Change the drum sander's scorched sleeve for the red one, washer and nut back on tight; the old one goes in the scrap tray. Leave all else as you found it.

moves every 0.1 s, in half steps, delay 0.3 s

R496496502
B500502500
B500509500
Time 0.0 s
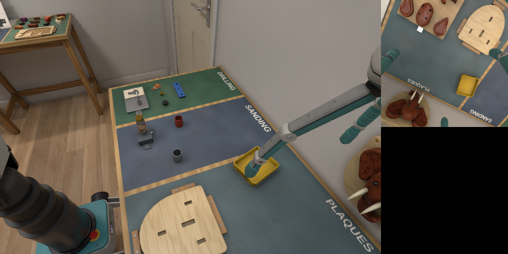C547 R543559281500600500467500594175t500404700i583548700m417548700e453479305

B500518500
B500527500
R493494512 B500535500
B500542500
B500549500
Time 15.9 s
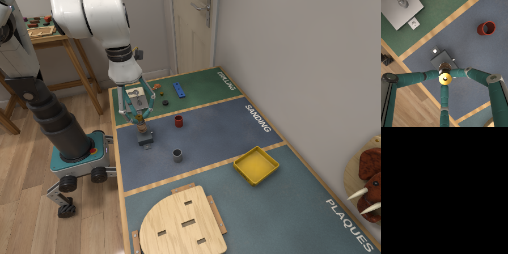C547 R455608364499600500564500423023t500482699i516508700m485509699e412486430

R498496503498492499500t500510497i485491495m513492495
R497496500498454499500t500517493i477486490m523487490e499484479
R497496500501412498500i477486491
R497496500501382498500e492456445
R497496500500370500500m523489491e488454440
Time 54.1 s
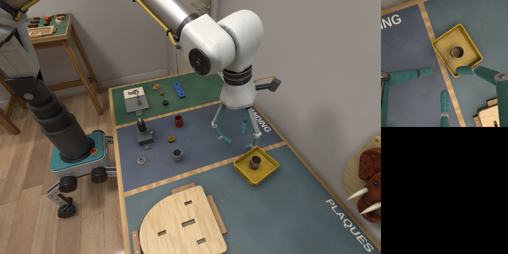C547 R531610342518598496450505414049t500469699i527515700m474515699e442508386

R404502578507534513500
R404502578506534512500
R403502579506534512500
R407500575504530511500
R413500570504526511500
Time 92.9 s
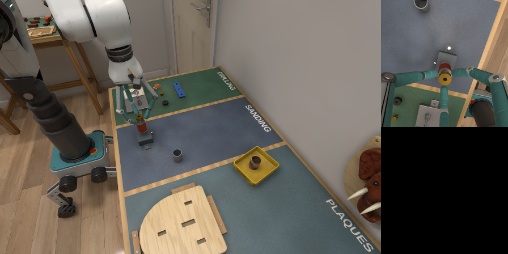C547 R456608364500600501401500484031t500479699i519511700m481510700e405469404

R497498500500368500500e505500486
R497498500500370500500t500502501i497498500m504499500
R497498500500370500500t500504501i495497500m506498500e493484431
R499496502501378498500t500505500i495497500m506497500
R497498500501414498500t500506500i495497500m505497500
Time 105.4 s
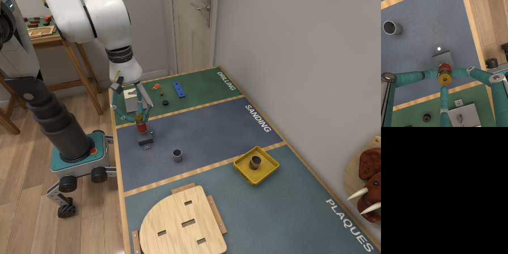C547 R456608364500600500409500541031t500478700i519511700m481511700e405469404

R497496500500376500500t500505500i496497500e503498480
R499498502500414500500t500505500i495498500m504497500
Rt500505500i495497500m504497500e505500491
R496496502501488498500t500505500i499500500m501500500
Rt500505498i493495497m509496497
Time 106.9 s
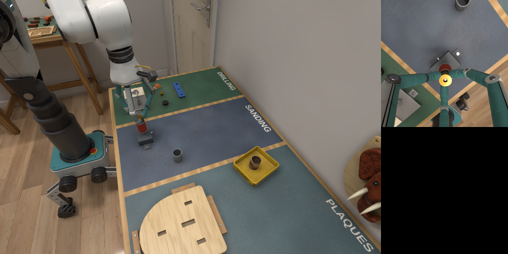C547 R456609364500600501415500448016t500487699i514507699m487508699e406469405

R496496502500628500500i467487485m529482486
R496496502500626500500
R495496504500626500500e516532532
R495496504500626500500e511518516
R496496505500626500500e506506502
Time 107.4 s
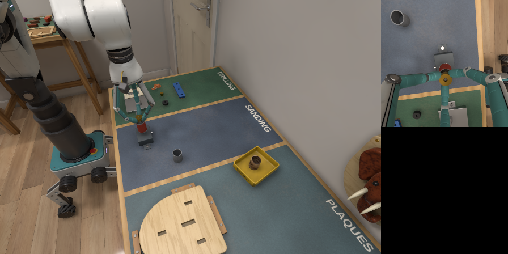C547 R456609364500600500409500542016t500487699i515506699m488508699e410479422

R496496505500626500500i466487485e507504498
R498496506500628500500e506504495
R498496506500622500500e505498491
R498496506500600500500
R499496504500570500500
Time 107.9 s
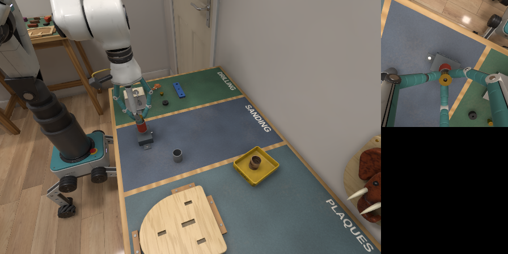C547 R456609363500600500485500599016t500487699i514507699m487507699e411483427

R499496504500538500500
R501496506500516500500
hold
hold
hold
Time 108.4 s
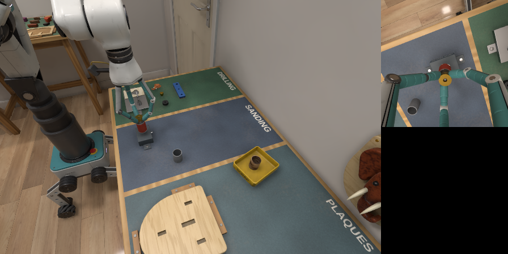C547 R456609363500600499554501584017t500487699i514507699m486507699e412485429

R499496504501522498500e500484477
R499496504501542498500i466488485m531485486e502486478
R499496504501538498500
R501496506
hold
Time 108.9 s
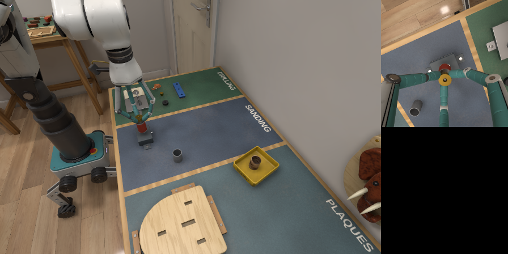C547 R456609363500600499558501582017t500487699i514507699m487507699e412485428

R501496506500500500500
hold
hold
R501496506500522500500e506500492
R501496506500542500500e505494484
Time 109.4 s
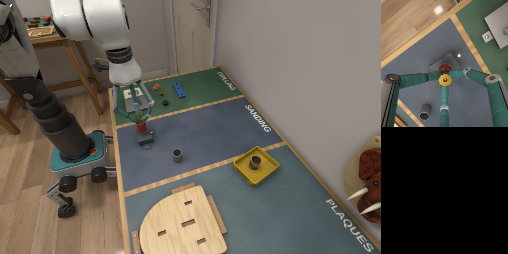C547 R456609363500600500571500570017t500487699i514507699m487507699e411483427

R501496506500538500500
hold
hold
Ri465489485m530483485
hold
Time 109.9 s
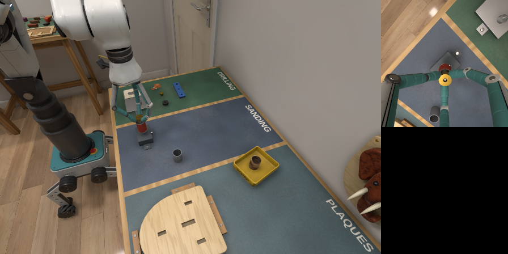C547 R456609363500600499583501555017t500487699i514507699m487508699e411483426

R502496504501502498500
R502496504501514498500
R502496504500526500500
R502496504500524500500
hold
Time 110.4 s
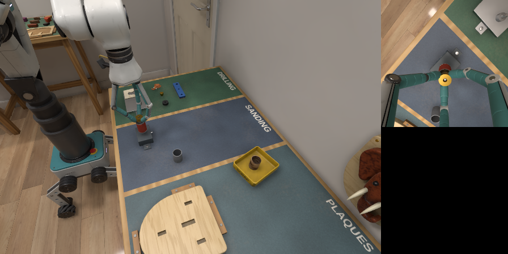C547 R456609363500600500585500553017t500487699i514507699m487507699e411483426

hold
Ri465490485
hold
Rt500517494i474491490m523487490
R502496504500496500500t500506498i491497497m508495497e503496490
R502494504500494500500t500499500i501500500m499500500
R499486504501496498500t500499500i501501500m499501500
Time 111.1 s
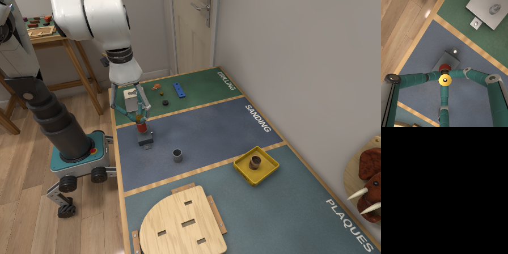C547 R456609363499600500591501542017t500487699i514507699m487508699e412484428

R499476504501500498500t500499500i501502500m499502500
R498464503500500500500t500500499i501502500m498502500
R499456502500494500500t500496499i504503500m496503500e481476488
R497438498500484500500t500489500i509506500m491505500e468456473
R493422492500474500500t500484501i513508500m487507500e460450469
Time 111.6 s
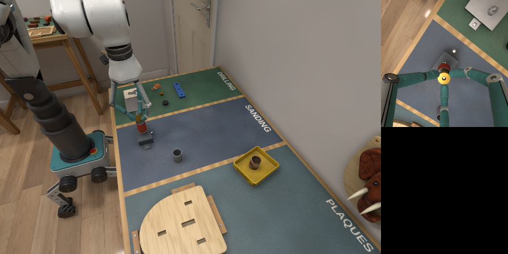C547 R456606364500600500590500543022t500483699i516508699m485509699e411483427

R488414483500466500500t500486501i512507500m488507500e461456472
R484416475500464500500e465462473
R480418467500464500500e469464468
R479422461500466500500t500499500
R480434467500474500500e485482481
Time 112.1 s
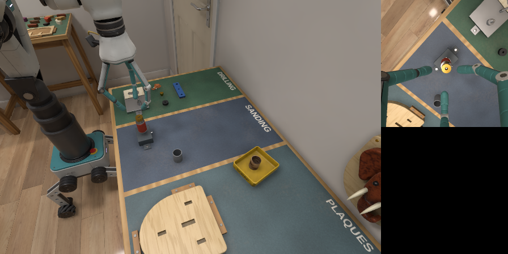C547 R455591362500600500582500558056t500466699i530517699m470517699e402475424

R486450476500482500500
R491470488499490502500
hold
hold
hold
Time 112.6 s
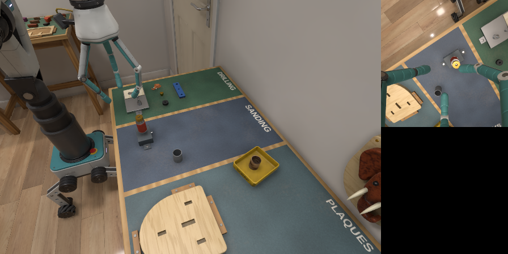C547 R452577355500600500568500574060t500464700i532518699m469518699e395468419

hold
R497496500
hold
hold
hold
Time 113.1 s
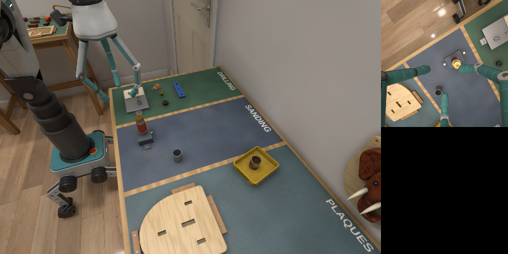C547 R451576354500600500567500574060t500464700i532518699m469518699e395468419

hold
hold
hold
hold
hold
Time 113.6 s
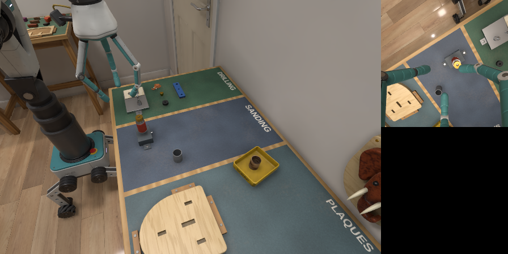C547 R451576354500600500567500574060t500464700i532518699m469518699e395468419

done
